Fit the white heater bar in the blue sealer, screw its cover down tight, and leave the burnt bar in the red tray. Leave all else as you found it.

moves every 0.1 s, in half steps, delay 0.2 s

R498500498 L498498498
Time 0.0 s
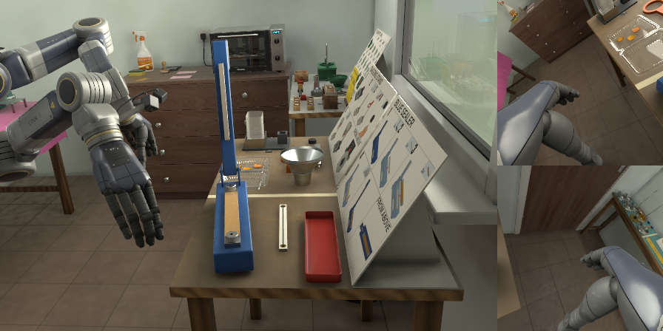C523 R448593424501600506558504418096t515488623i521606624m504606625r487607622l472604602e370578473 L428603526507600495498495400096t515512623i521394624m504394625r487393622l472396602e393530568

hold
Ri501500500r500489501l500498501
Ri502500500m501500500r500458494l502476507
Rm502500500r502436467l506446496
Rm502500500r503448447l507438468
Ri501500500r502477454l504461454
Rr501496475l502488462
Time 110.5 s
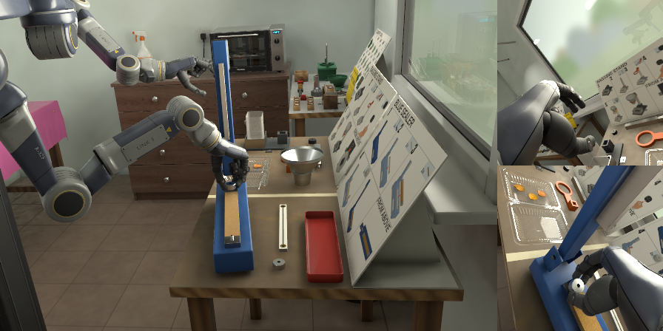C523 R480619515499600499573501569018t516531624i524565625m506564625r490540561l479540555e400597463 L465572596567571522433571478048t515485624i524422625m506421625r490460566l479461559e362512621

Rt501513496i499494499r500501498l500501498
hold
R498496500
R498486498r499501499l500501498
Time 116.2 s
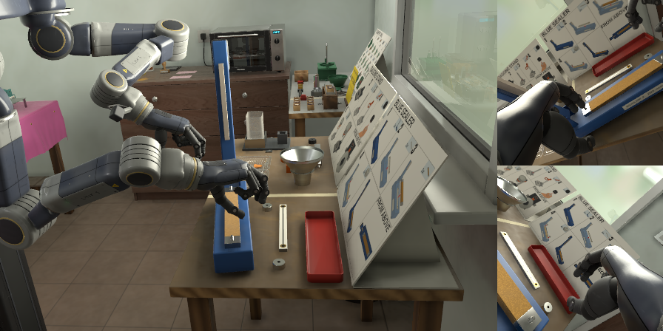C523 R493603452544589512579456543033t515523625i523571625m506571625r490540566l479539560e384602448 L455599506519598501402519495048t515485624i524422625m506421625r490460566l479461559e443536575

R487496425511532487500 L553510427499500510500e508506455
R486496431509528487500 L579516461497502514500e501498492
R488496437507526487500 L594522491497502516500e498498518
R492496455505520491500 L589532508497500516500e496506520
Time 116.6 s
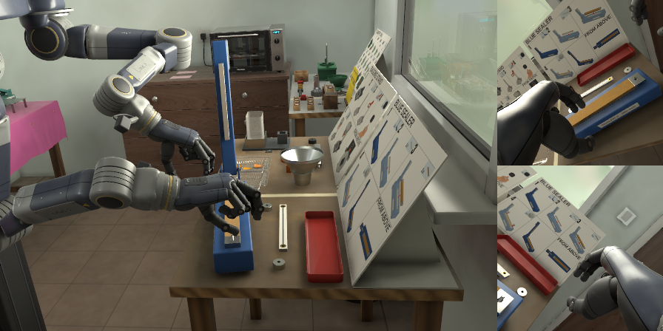C523 R490602432556583507581444517033t515523625i523571625m506571625r490540566l479539560e373602444 L463601484512599502401512495048t515485624i524422625m506421625r490460566l479461559e448540557

R493498472504512496500 L573542511497500512500e495514513
R495498486502506498500 L543540508499500506500
L515532507
L502518504
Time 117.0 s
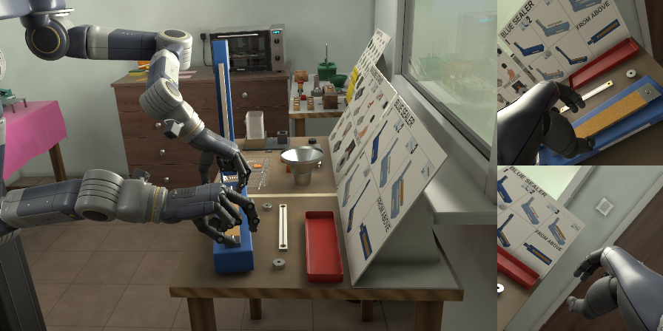C523 R489601423561579503579439504033t515523625i523571625m506571625r490540566l479539560e368601442 L480609484500600501400500495048t515485624i524422625m506421625r490460566l479461559e447541559

hold
hold
hold
hold
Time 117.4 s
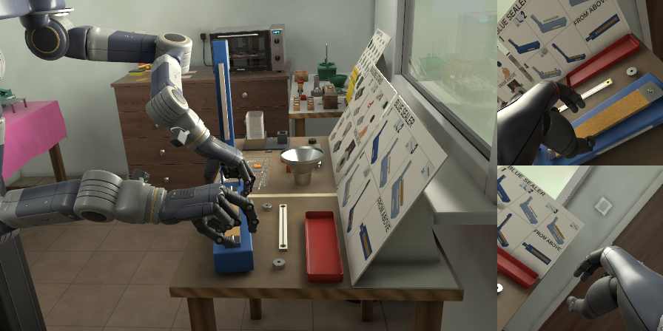C523 R489601422561579503579439503033t515523625i523571625m506571625r490540566l479539560e368601442 L481612484500600501400500495048t515485624i524422625m506421625r490460566l479461559e447543559

hold
R498498502 L498498504
R498498504
hold
L498500502
hold
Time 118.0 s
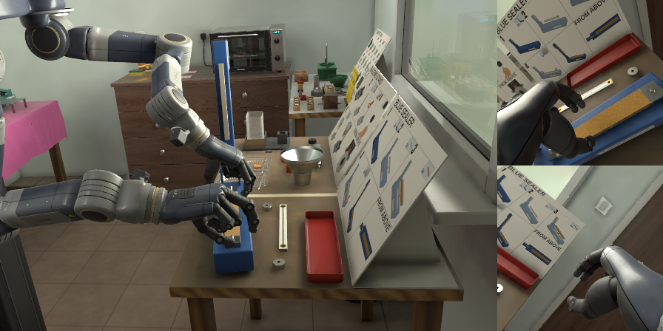C523 R489601423561579503579439503033t515523625i523571625m506571625r490540566l479539560e368601442 L482612485500600501400500495048t515485624i524422625m506421625r490460566l479461559e446543560

hold
Rt500498500i500503501m500499500
Rt500490501i499512502m499490494
Rt500478501i496524501m499479477
Rt500470499i494529498m500475459
Rt500474498i494523497m500484459
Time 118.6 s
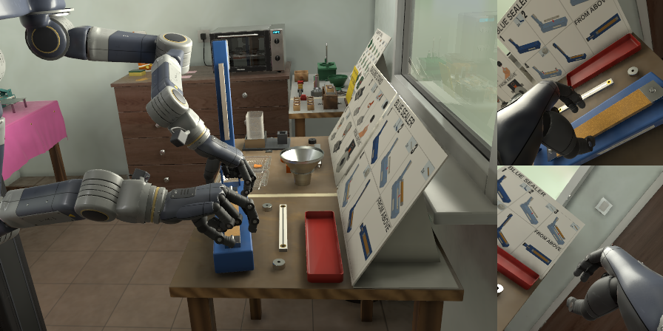C523 R489601423561579503579439504034t515522625i523572626m506570625r490540566l479539560e368601442 L482612485500600501400500495048t515485624i524422625m506421625r490460566l479461559e446543560

Ri495513497m500494476
Rm501499490
Rm500500495
Rt500503501i499499501
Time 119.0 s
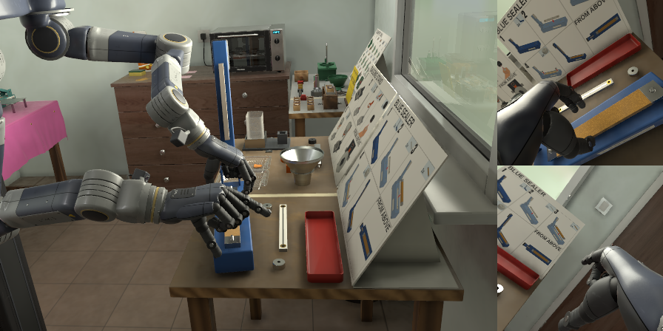C523 R489601423561579503579439504070t515489624i517605624m506544579r490540566l479539560e368601442 L482612485500600501400500495048t515485624i524422625m506421625r490460566l479461559e446543560

Rt500513501i500491502m500500498 L498508500498500500500
Rt500515501i500489502 L498522500
Rt500512499i500485498 L498530502
Rt500508494i500488493 L498532502
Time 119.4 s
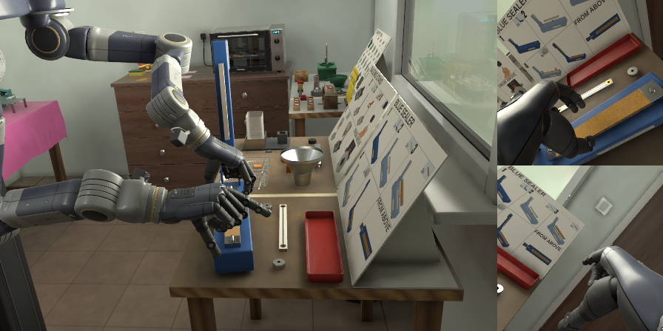C523 R489601423561579503579439504066t515492624i515603624m506544574r490540566l479539560e368601442 L482613485500600500400500495048t515485624i524422625m506421625r490460566l479461559e446544560

Rt500510488i500488487 L498530500e498510496
Rt501511484i501489485 L496528500e499508494
Rt501510487i501489489 L496518500
Rt501512493i501490495
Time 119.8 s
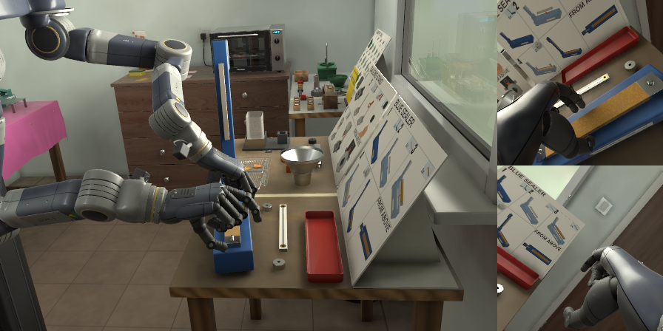C523 R489601423561579503579439504041t515508619i515584619m506544574r490540566l479539560e368601442 L482620485500600500400500495048t515485624i524422625m506421625r490460566l479461559e445547559

Rt501510497i501491498 L498500502
Rt500505499i500495500 Lt500495500i500505500m500505500
Ri500497500
Ri500499500 Lt500495500
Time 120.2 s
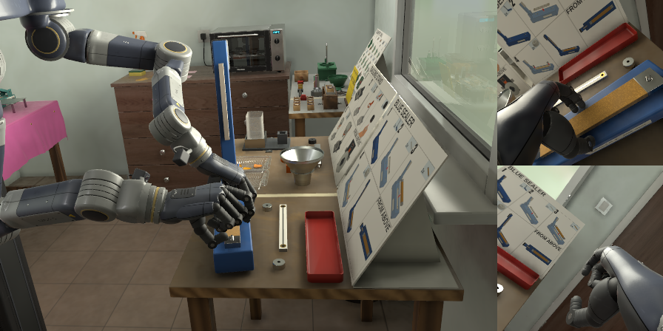C523 R489601423561579503579439504020t517522607i517571608m506544574r490540566l479539560e368601442 L481623485500600500400500495048t515485624i524422625m506421625r490460566l479461559e445549559

Lt500496500i500505500m501504500
Ri500498500 Lt500496500m501504500
Rt501503499i501495498m500500498r500500499l500500499 Li500504500m500504500
Rt500502499i500498499m501500500r499500500l501500500 Lt500496500i500505500m500504500
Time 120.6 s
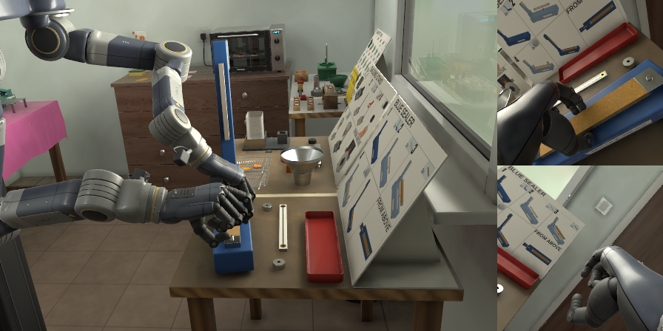C523 R489601423561579503579439504018t516523606i517569608m506544574r490540566l479539560e368601442 L481623485500600500400500495038t515480624i524428625m506427625r490460566l479461559e445549559

Rt501506499i501496498m500500498r500500498l500500498 Lt500496500m500504500
Rt500501501i499503501m500500501r500500501l500500501 Li500499500m500505500
Li500502499m500501499
Rt500498501l500500501 Lt500490497i499506498m500504498r500500498l500500499
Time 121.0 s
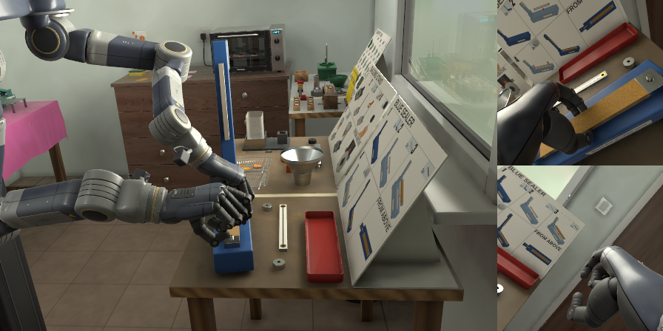C523 R489601423561579503579439504013t517526605i518565607m507543573r490540565l479539559e368601442 L482623485500600500400500495030t515476624i524431626m507431625r490460566l479461559e445549559

Lt501483496i499510498m499507497r500500497l500500497
Lt501483495i499510498m499509497
Lt501483496i499510498r500500497
Lm500509497r500500497l501499498
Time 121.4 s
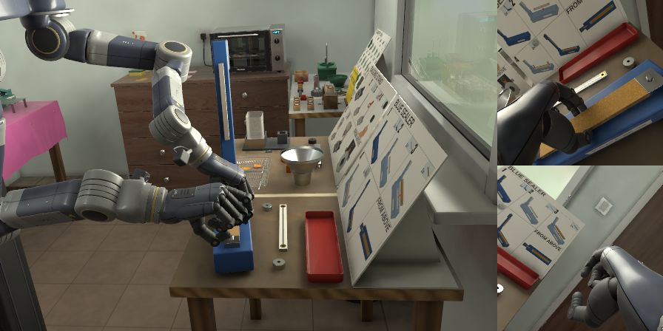C523 R489601423561579503579439504015t517526607i517568608m506543574r490540566l478539560e368601442 L481623485500600500400500495028t515475624i524432625m507431625r490460565l479461559e445549559

Ll501499498
Lr500500497l501499498
Lt502483495l500500498
Li499510497r500499497l500500498
L498496500
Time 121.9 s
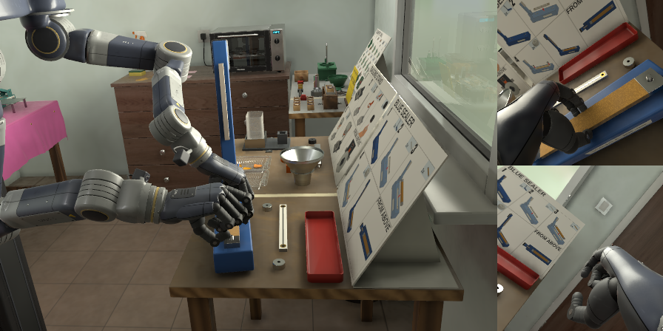C523 R489601423561579503579439504015t517526607i517568608m506543574r490540566l478539560e368601442 L481623485500600500400500495027t515474624i524432625m506432625r490460560l479460554e445549559

L498488500r500499498l500499498
L498478502
L498472502
L498472500r500499499l500499499
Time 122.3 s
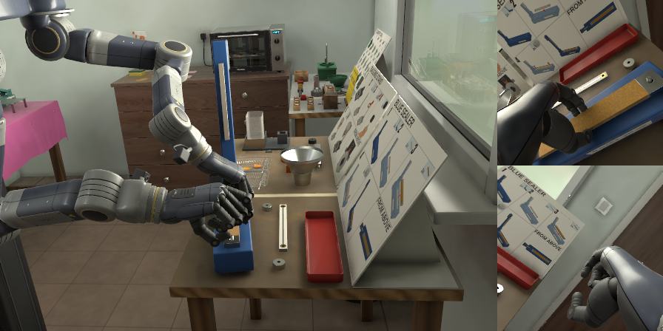C523 R489601423561579503579439504015t517526607i517568608m506543574r490540566l478539560e368601442 L481621485500600500400500495027t515474624i524432625m507432625r490459557l479459552e445548559

L498474500
L498478502
Lr499499499
L498494500
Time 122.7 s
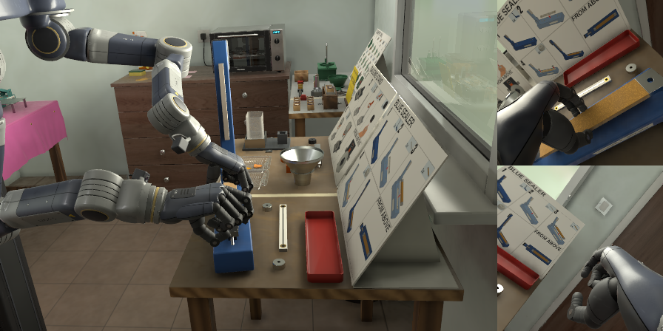C523 R489601423561579503579439504015t517526607i517568608m506543574r490540566l478539560e368601442 L481616485500600500400500495027t515474624i524433625m507432625r490458556l478458551e446546560

hold
hold
L498480502e502486504
L494458501e505474506
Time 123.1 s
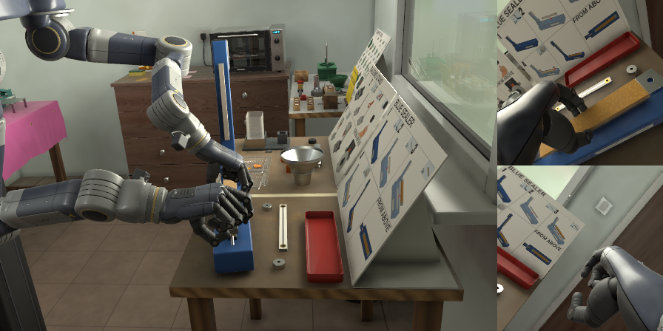C523 R489601423561579503579439504015t517526607i517568608m506543574r490540566l478539560e368601442 L481615485500600500400500495027t515474624i524433625m507432625r490457556l478458551e446545560

L468446499500500496500e505474506
L439444496501500490500e504480502
L415454498501500484500e505484487
R496498504 L402468503500500482500e504492484
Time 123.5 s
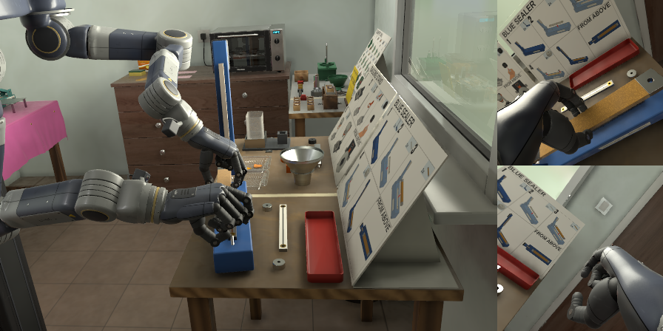C523 R489601423561579503579439504015t517526607i517568608m506543574r490540566l478539560e368601442 L479607485501600500400501495027t515474624i524433625m507432625r490457556l478458551e447541561

R496500516500500504500 L410480530501500484500
R495502537499500510500 L429488563501500486500
R494502563498500518500 L458496590501500492500e484494568
R493502581498498524500 L482500604e475478595
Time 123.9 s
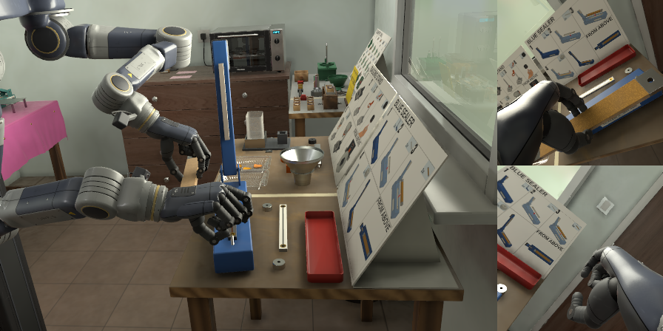C523 R489602425559581503580441503015t517526607i517568608m506543574r490540566l478539560e367601442 L458599489516599500401516495027t515474624i524433625m507432625r490457556l478458551e447539560

R492504589498500526500 L494502609e462470606
R491506593499500528500 L496502607500500500500e450462611
R489506593499500528500 L496500605502500498500e438462608
R488506591499502528500 L496500605e424456608
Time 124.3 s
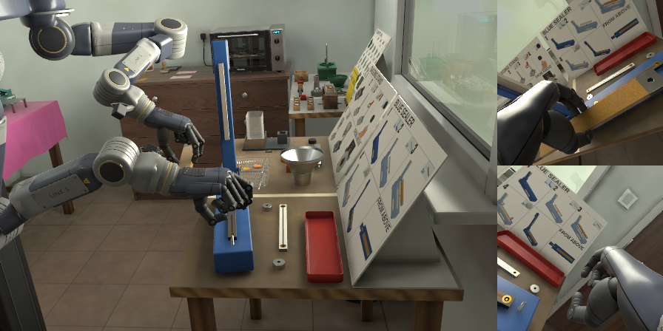C523 R487603443543590502590457505015t517526607i517568608m506544574r490540566l478539560e370601441 L455599512518598500402518495027t515474624i524433625m507432625r490457556l478458551e442535580

R489506593499500530500 L496502605e411446599
R491506593499500530500 L496502605e400438588
R493506593499500528500 L496500605500500498500e388436575
R490512591499500528500 L497498603500498496500e383440563
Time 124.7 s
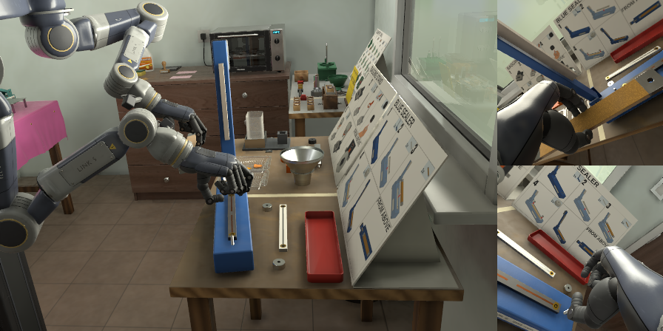C523 R484605462525597501597475504015t517526607i517568608m506544574r490540566l478539560e381602445 L455600532519598501402519496027t515474624i524433625m507432625r490457556l478458551e425525603

R491526575498500524500 L499494602501496494500e384450545
R493540553499498516500 L501490602503494490500e385462533
R495542529501498510500 L507484598504492482500e386486527
R499532508 L512478591506488473500e395512520
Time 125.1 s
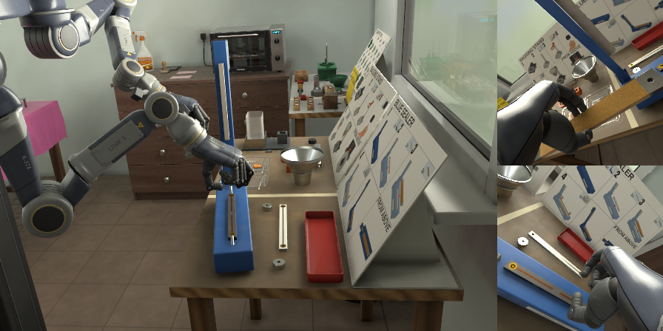C523 R482610483503600500600497504015t517526607i517568608m506544574r490540566l478539560e393600454 L455599559523597501403523494027t515474624i524433625m507432625r490457556l478458551e399512617

R498518498 L515474575505486469500e411530514
L518472563505486467500e425544509
L521472556507486465500e438552506
R500498498 L521472554507484467500e446554503
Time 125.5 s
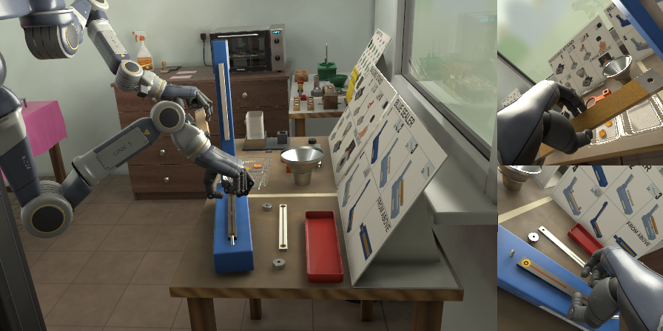C523 R481616486500600500600500505015t517526607i517568608m506544574r490540566l478539560e392600454 L458595577539592507409539488027t515474624i524433625m507432625r490457556l478458551e376513622

L519474552505486469500e456550498
L516476547505488471500e468544497
L511480533504490478500e478536496
L508486521503492484500e488524499
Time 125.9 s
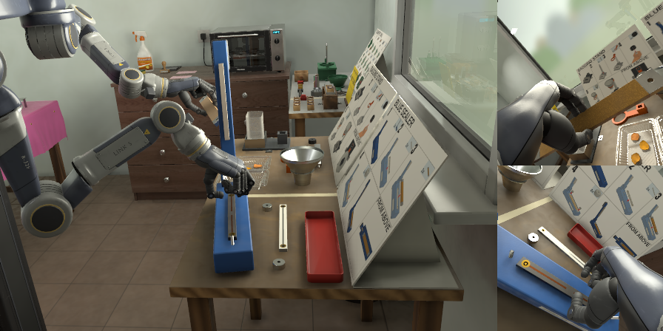C523 R482616486500600500600500505015t517526607i517568608m506544574r490540566l478539560e392600454 L464588591561578517425563480027t515475624i524433625m507432625r490457556l478458551e363524622

L503492510e496514498
Le498504500
hold
hold
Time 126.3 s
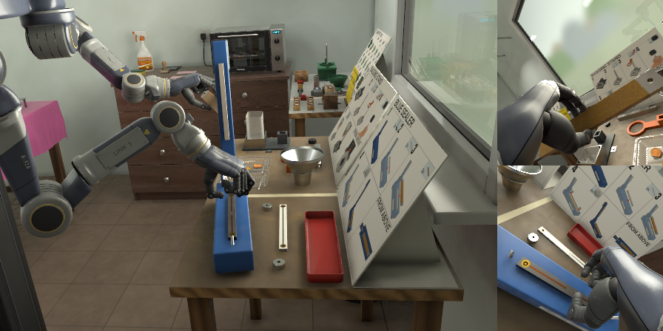C523 R482616485500600500600500505015t517526607i517568608m506544574r490540566l478539560e392600454 L466586596567571521432570478027t515475624i524433625m507432625r490457556l478458551e360530622

hold
hold
L500498496
R498500496 L499498494
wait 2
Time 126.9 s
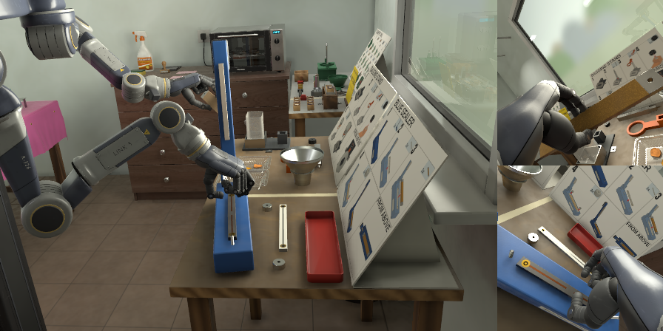C523 R482616485500600500600500505015t517526607i517568608m506544574r490540566l478539560e392600454 L466586596567571521432570478027t515475624i524433625m507432625r490457556l478458551e360530622

hold
R499516494
R501536492
R499542494
R498540498
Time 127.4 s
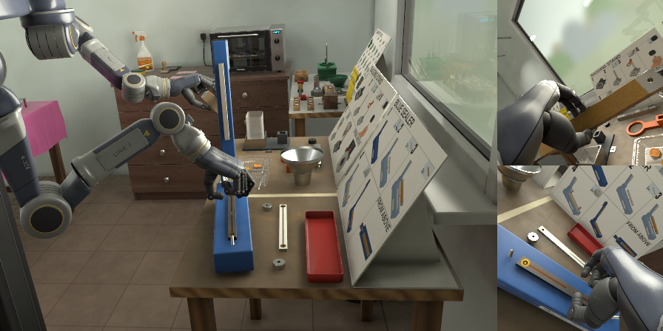C523 R482616485500600500600500505015t517526607i517568608m506543574r490540566l478539560e391600454 L466586596567571521432570478027t515475624i524433625m507432625r490457556l478458551e361530622

R498532498
R498522498
hold
R498502498
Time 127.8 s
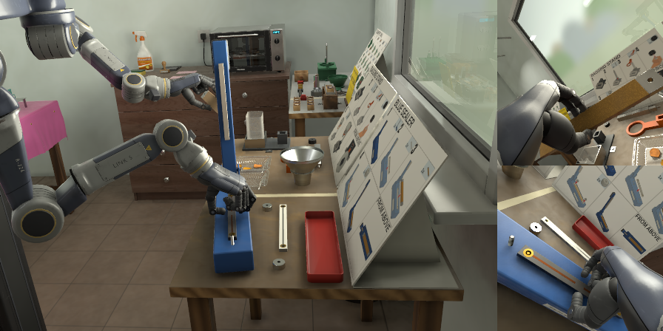C523 R482626485500600500600500505015t517526607i517568608m506544574r490540566l478539560e389601451 L466586595567571521432570478027t515475624i524433625m507432625r490457556l478458551e361530622

Rt500504500i500496501
Rt500505500
Ri500495501
Ri501495500
